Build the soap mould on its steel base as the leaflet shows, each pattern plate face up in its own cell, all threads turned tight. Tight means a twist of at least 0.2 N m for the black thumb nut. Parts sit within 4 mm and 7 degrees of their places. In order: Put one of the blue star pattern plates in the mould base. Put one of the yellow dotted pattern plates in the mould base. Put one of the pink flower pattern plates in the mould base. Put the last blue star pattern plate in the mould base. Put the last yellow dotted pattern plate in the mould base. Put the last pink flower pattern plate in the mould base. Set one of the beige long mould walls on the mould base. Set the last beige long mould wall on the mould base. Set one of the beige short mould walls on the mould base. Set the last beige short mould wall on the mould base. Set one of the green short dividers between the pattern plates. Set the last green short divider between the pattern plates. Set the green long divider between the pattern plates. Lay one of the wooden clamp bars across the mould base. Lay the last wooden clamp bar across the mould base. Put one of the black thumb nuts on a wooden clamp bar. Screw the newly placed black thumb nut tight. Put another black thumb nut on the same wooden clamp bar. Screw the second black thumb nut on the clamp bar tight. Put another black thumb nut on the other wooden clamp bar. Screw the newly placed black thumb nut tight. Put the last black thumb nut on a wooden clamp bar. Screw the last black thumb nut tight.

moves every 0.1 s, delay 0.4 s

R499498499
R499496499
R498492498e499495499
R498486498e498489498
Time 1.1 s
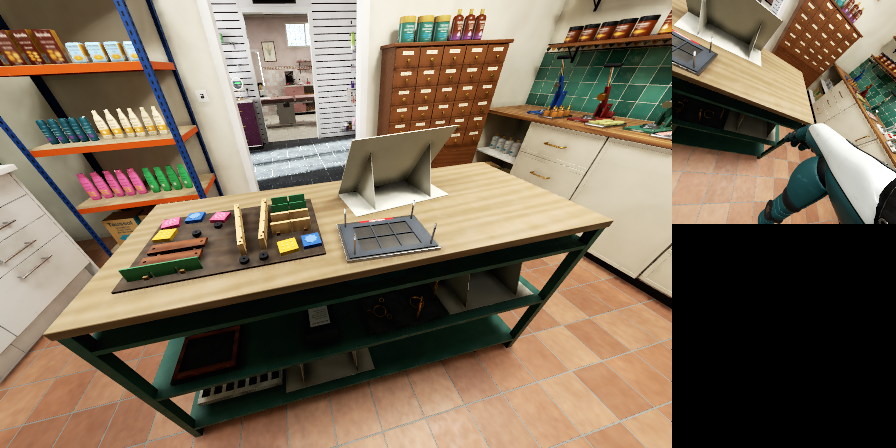C534 R648553306500600500518500598096t515488623i521606624m504606625r487607622l472604602e620569243 E511524

R498480498501500499500e497482498
R498476498e495479501
R498473499e494476504
R499469499e493472508
R498470500e493472507
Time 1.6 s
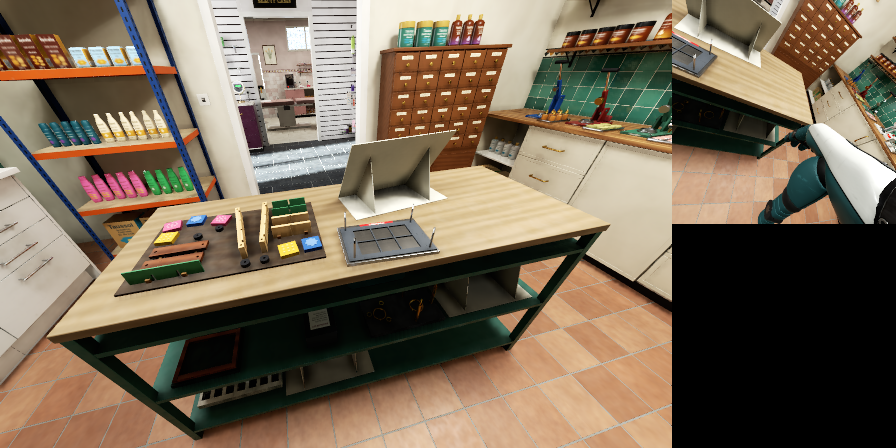C533 R648553307500600500518500598096t515488623i521606624m504606625r487607622l472604602e620570244 E511524

R498472499500500500500e494473504
R499475499e495475501
R499476499e496476501
R499477500e496477500
R498476500e496476500
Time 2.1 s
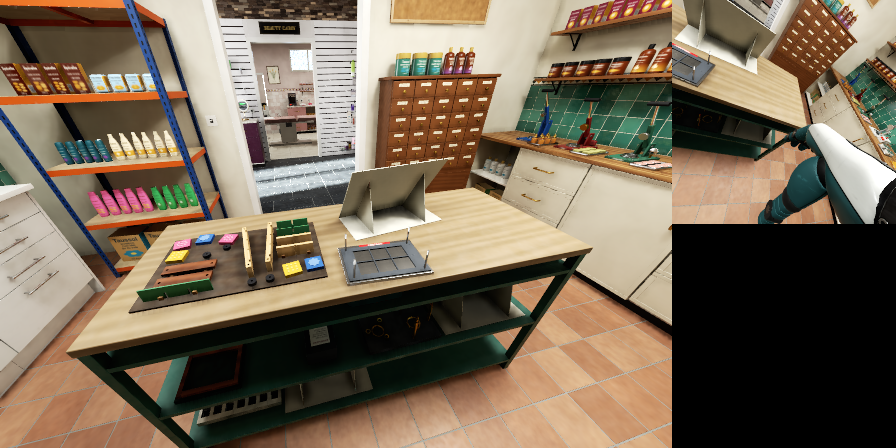C530 R649553313501600501518499598096t515488623i521606624m504606625r487607622l472604602e618571254 E511524

R498475500e496475500
R498474499e496474500
R499477499e497476499
R499478499e497477499
R498479500e497478499
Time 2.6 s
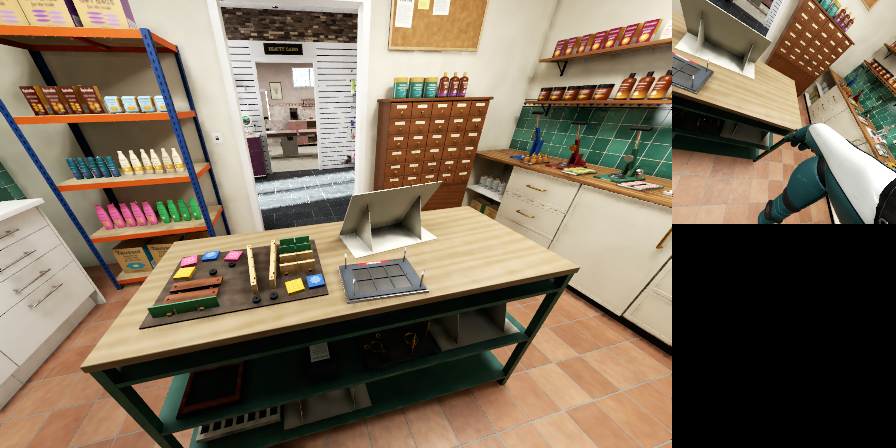C527 R650555319500600501519499598096t515488623i521606624m504606625r487607622l472604602e616572260 E511524

R498477500e497477500
R498478500e498477499
R499477499e498477499
R499479499e499478498
R499478499500500500500e498477499
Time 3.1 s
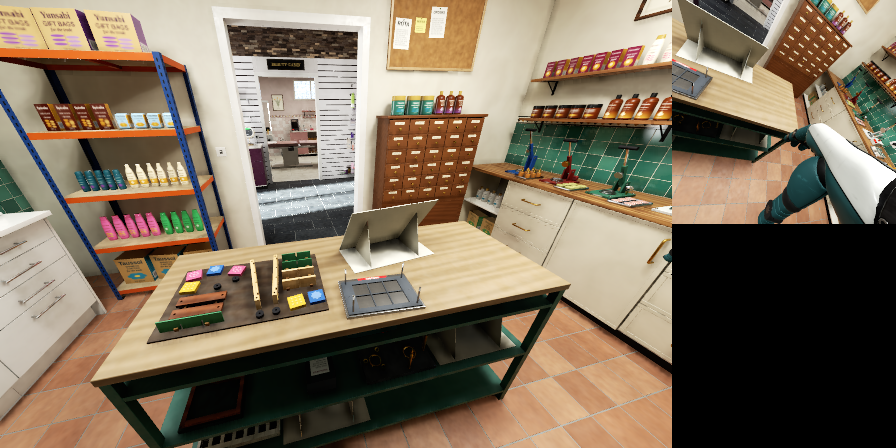C525 R651557323500600500519500598096t515488623i521606624m504606625r487607622l472604602e615572265 E511524

R498479500e499478499
R498478500e499478499
R498479500e499478498
R498478499e499477498
R498480499e500479497
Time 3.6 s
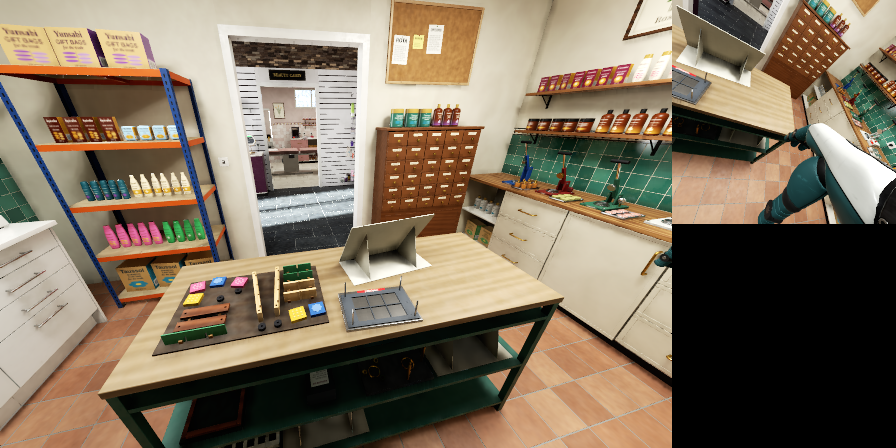C524 R652558326500600500519500598096t515488623i521606624m504606625r487607622l472604602e614571268 E511524

R499483499e501482495
R499489499e502487494
R499494499e502493495
hold
R498498499
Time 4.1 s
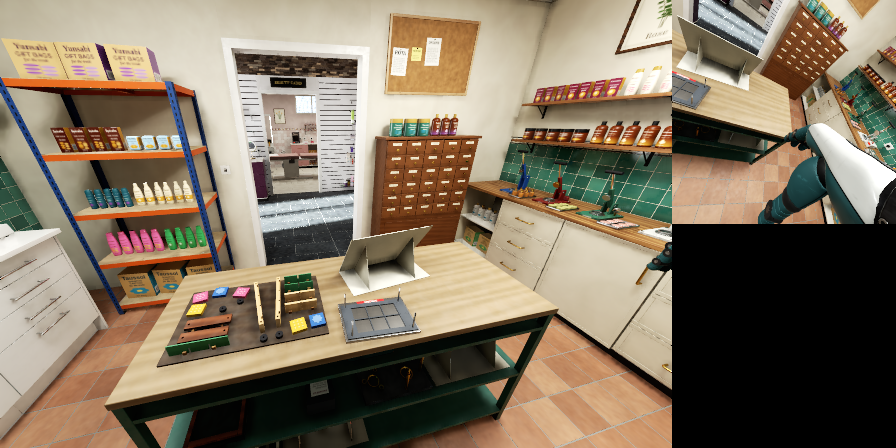C523 R652559328500600500518500598096t515488623i521606624m504606625r487607622l472604602e614573270 E511524

hold
R498496499500500500500
hold
E494503
E472512
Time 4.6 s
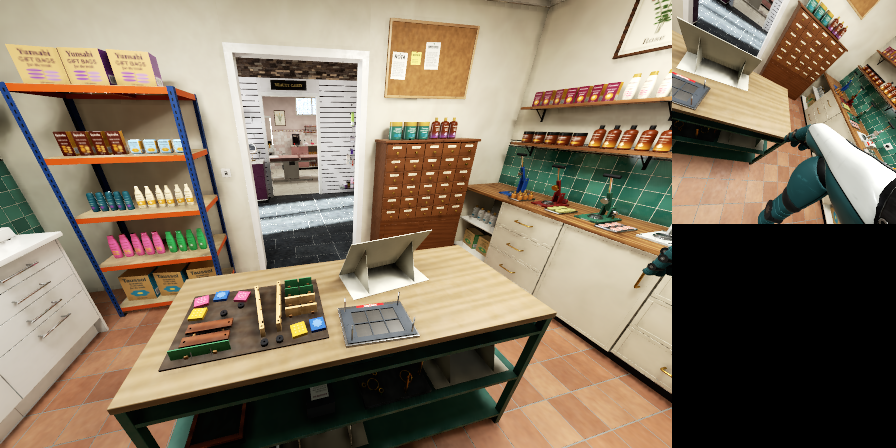C523 R652561329500600500518500598096t515488623i521606624m504606625r487607622l472604602e614573268 E511524

E440526
E405541
E377553
E363559
E366558
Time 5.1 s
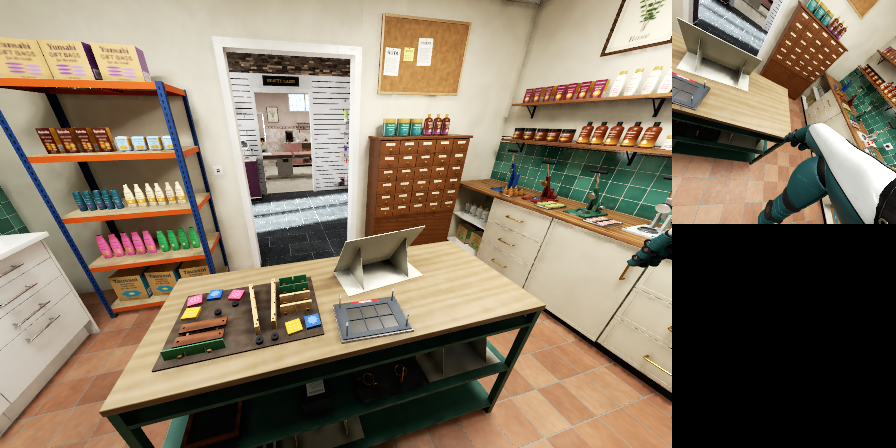C524 R647560336500600500513500599096t515488623i521606624m504606625r487607622l472604602e612573275 E508525

E386550
E420535
hold
hold
hold
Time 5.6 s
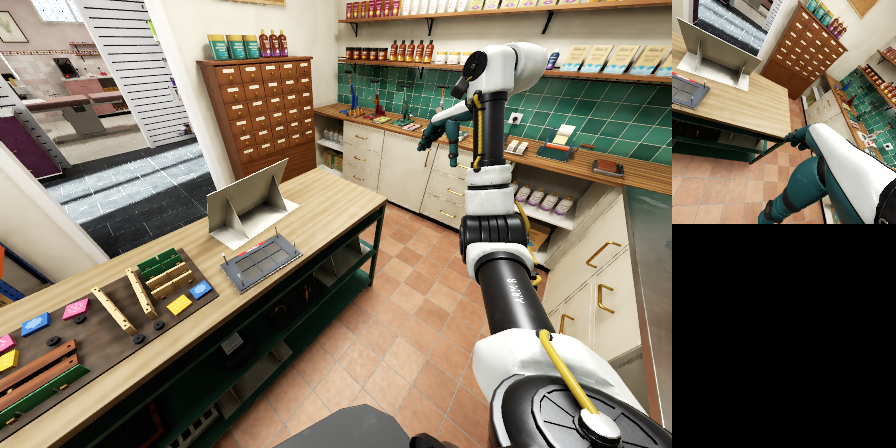C540 R557555404500600500453500588096t515488623i521606624m504606625r487607622l472604602e565567333 E472540

hold
hold
hold
hold
R490503499500506500500
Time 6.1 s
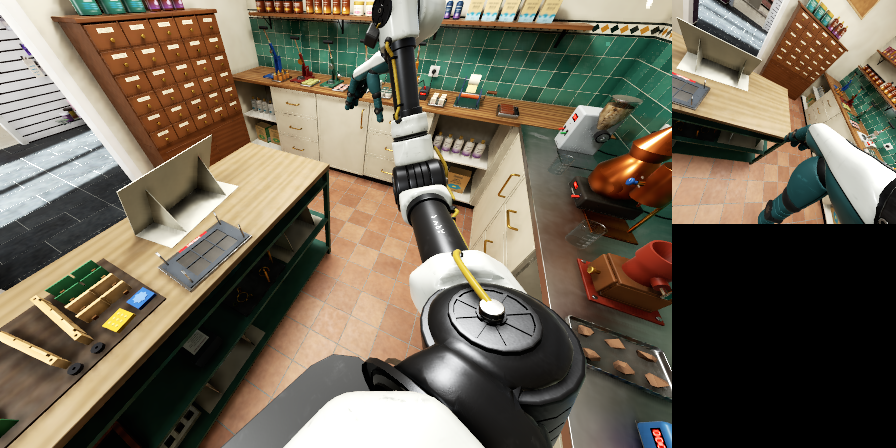C545 R519553413500600500436500576096t515488623i521606624m504606625r487607622l472604602e542566346 E460546

R478508501500512500500
R462516503500520499500
R451520505500526499500
R445523506500530499500
R444524506500531500500
R444524506500531500500
R445524506501531499500
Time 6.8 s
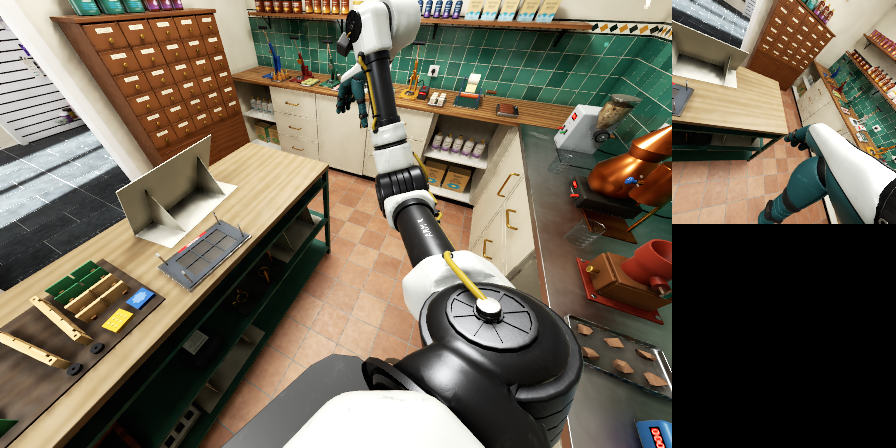C545 R509558415500600500451500587096t515488623i521606624m504606625r487607622l472604602e534570346 E460546

R444524506501531499500
R445524506501531499500
R450521506500528500500
R458517505500524500500
R470512503501517500500
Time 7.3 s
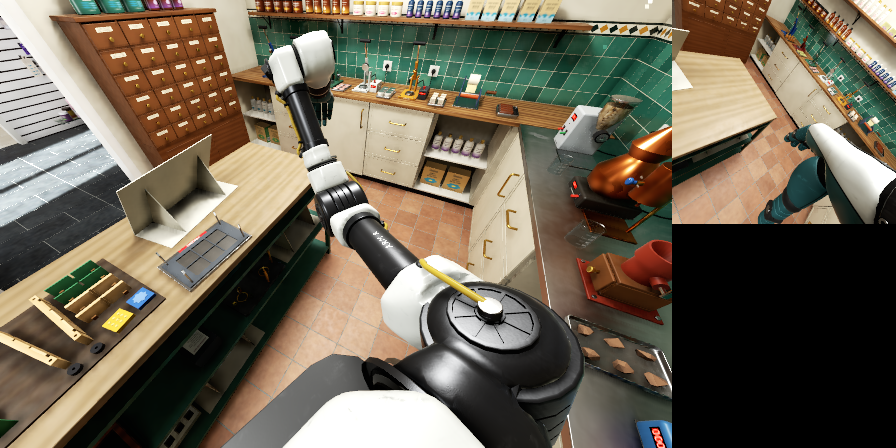C545 R483571418500600499502501600096t515488623i521606624m504606625r487607622l472604602e504575339 E460546

R479508501501512499500
R489503499501506500500
hold
R500499498
R500498498500500500500
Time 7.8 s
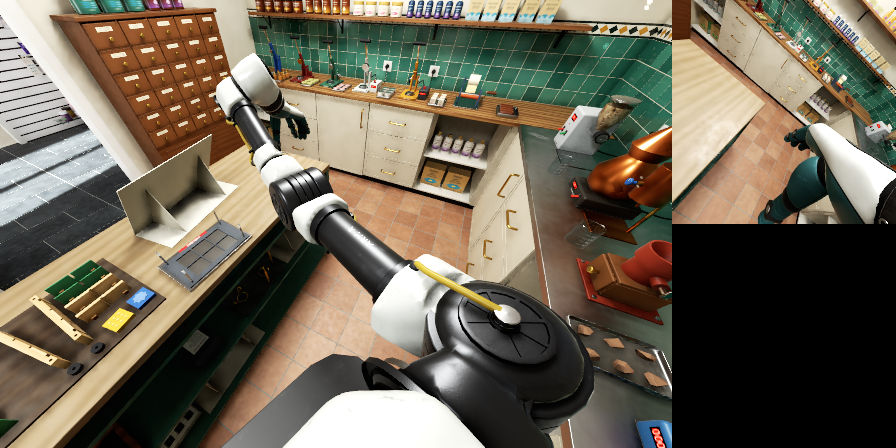C545 R463580422500600499541501591096t515488623i521606624m504606625r487607622l472604602e486563332 E460546

R500498498
hold
hold
hold
hold
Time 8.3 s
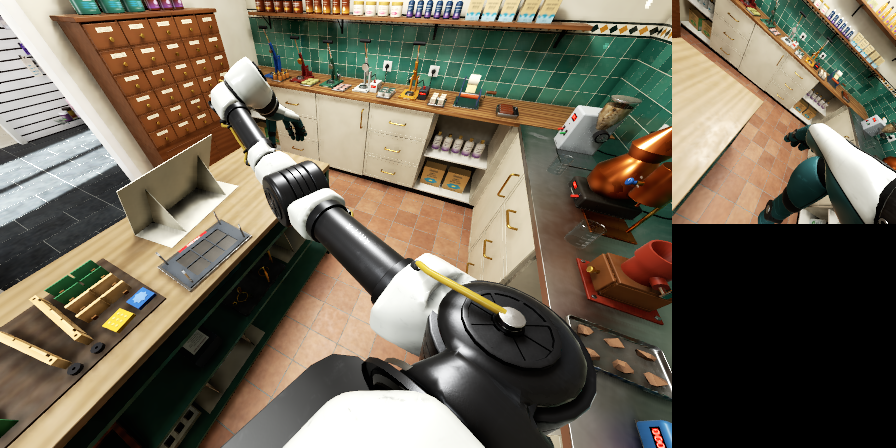C545 R460581422500600499544500590096t515488623i521606624m504606625r487607622l472604602e484559331 E460546

R501497496
R501496496
hold
hold
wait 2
B503501504
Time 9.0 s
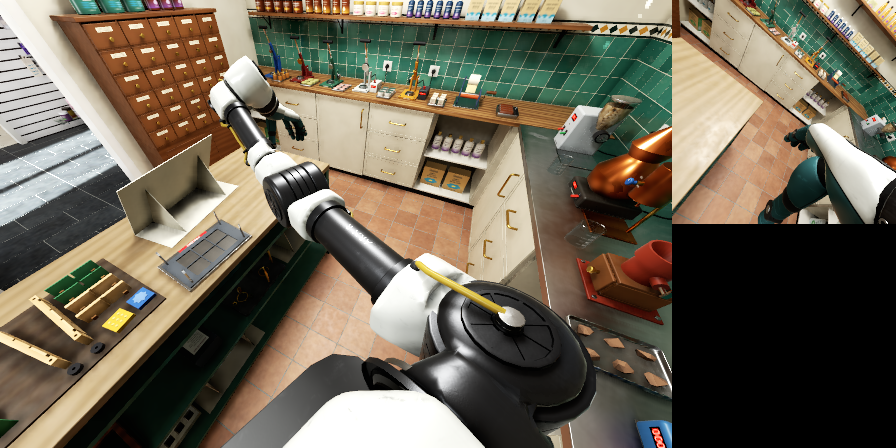C545 R461581421500600499544500590096t515488623i521606624m504606625r487607622l472604602e484560331 E460546

B509502510
B516503517
B522505524
B529507531
B534508536
B538509541
B542511546
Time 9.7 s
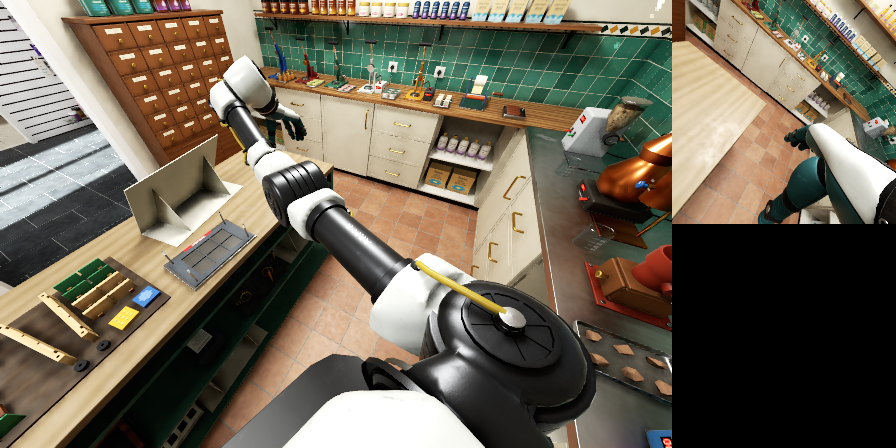C545 R460580422500600500544500590096t515488623i521606624m504606625r487607622l472604602e480559333 E460546

B544511549
B546512550
B547512551
B546512550
B545511550
